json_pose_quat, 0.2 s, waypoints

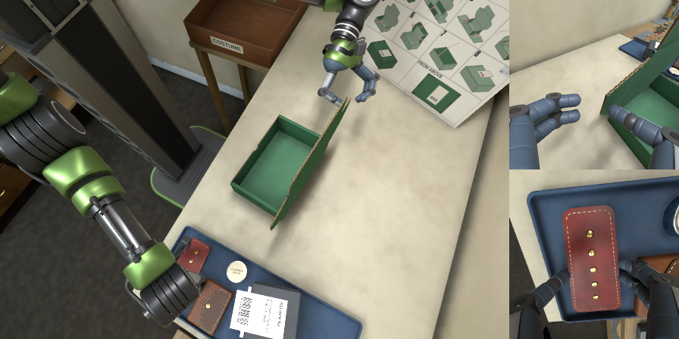R 420 -382 21, 1 0 -100, 100 2 1, 68, tips 0 -43 145, 12 41 146, -12 43 146. L 617 159 168, 59 -59 -56, -71 -71 0, 34, tips 0 26 129, 12 -25 130, -12 -25 130. Base. Camera 628 -262 706, -25 28 -93, 87 48 -9
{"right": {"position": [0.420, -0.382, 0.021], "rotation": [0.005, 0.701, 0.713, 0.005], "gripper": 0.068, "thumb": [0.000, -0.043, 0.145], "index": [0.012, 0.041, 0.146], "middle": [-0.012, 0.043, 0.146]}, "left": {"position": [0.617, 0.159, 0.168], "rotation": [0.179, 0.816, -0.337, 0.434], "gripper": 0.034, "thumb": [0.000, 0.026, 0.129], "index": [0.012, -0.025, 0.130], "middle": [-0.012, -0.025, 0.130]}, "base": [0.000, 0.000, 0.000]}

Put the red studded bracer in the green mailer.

{"right": {"position": [0.420, -0.383, 0.025], "rotation": [0.007, 0.701, 0.713, 0.006], "gripper": 0.053, "thumb": [0.000, -0.035, 0.144], "index": [0.012, 0.036, 0.146], "middle": [-0.012, 0.035, 0.146]}, "left": {"index": [0.012, -0.025, 0.131], "middle": [-0.012, -0.025, 0.131]}}
